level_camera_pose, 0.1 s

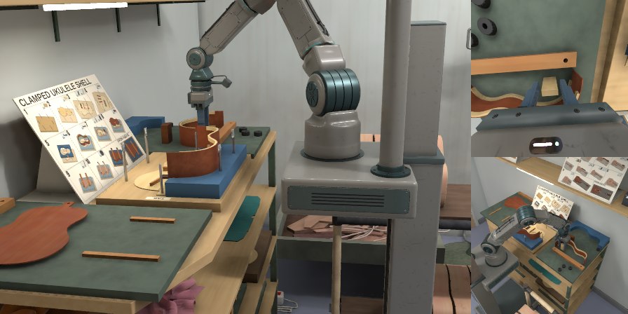R -118 393 1702, 0 100 0, -20 0 -98, 42. Base. Camera 1346, -1 28 96, 100 4 0
R470598675500600500480500402042 B500500500

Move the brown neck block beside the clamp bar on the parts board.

R470596675500600500480500402042
